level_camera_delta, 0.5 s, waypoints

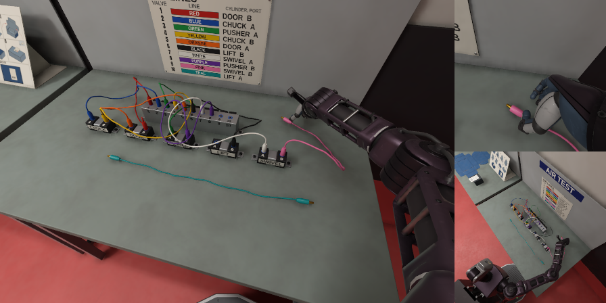R 234 492 578, -34 90 28, 62 -1 78, 15, tips 14 20 90, 14 58 92, 6 37 62, -8 34 55, -18 32 50. Base. Head 0 50. Camera 531, 0 77 64, 100 0 0

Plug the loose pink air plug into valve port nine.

R487541510500500500501t500499500m500500499r500500500l500500500 B500500500 E501500
